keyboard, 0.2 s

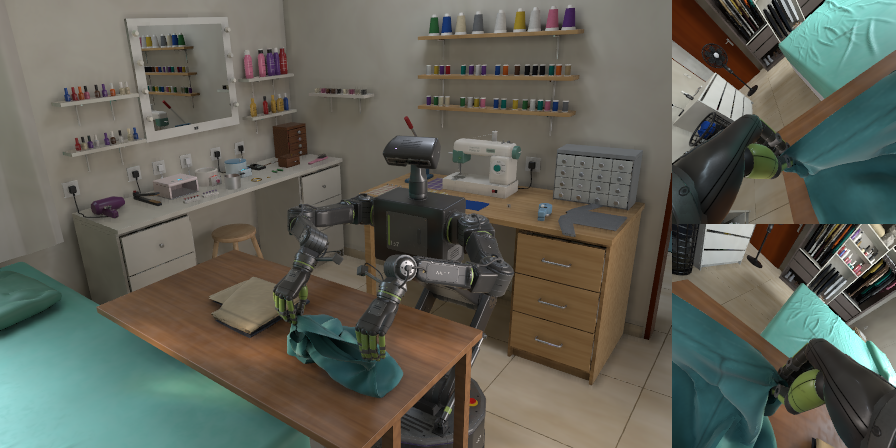R -152 729 1273, -5 100 -7, -61 -8 -79, 1, tips 18 33 123, 21 51 126, 3 48 126, -13 47 121, -27 49 109. L 42 738 1107, -6 100 -6, 63 8 78, 0, tips 15 -42 125, 22 -53 126, 3 -48 124, -12 -47 122, -28 -49 109. Base. Camera 1644, -2 34 94, 100 5 0

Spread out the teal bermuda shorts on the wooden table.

R> a6 f23 s6 q2 x1 L> a6 f25 s6
